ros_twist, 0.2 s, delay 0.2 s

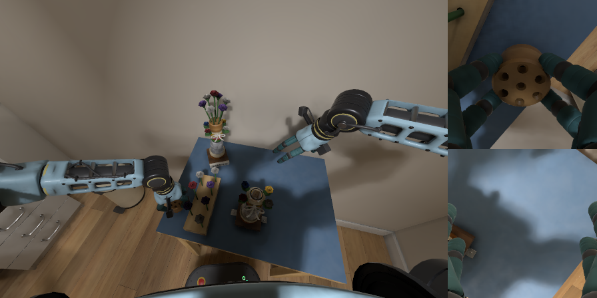R 453 -270 221, 30 8 -95, 26 -97 0, 112, tips 18 -65 131, 19 65 131, -19 64 131, -19 -65 131. L 370 156 51, 0 0 -100, -24 97 0, 29, tips 19 21 130, 19 -24 131, -19 -25 131, -19 24 130. Base. Camera 130 -6 649, 63 -5 -78, -7 -100 0

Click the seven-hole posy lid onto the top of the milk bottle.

right_twist: {linear: {x: 0.000, y: 0.000, z: 0.000}, angular: {x: 0.00, y: 0.00, z: 0.00}}
right_gripper: {position: 0.112}
right_thumb: {thumb_x: 0.000, thumb_y: 0.000, thumb_z: 0.000}
right_index: {index_x: 0.000, index_y: 0.000, index_z: 0.000}
right_middle: {middle_x: 0.000, middle_y: 0.000, middle_z: 0.000}
right_ring: {ring_x: 0.000, ring_y: 0.000, ring_z: 0.000}
left_twist: {linear: {x: 0.029, y: -0.021, z: 0.195}, angular: {x: -0.01, y: -0.01, z: -0.42}}
left_gripper: {position: 0.014}
left_thumb: {thumb_x: 0.000, thumb_y: 0.000, thumb_z: 0.000}
left_index: {index_x: 0.000, index_y: 0.000, index_z: 0.000}
left_middle: {middle_x: 0.000, middle_y: 0.000, middle_z: 0.000}
left_ring: {ring_x: 0.000, ring_y: 0.000, ring_z: 0.000}
cmd_vel: {linear: {x: 0.000, y: 0.000}, angular: {z: 0.00}}
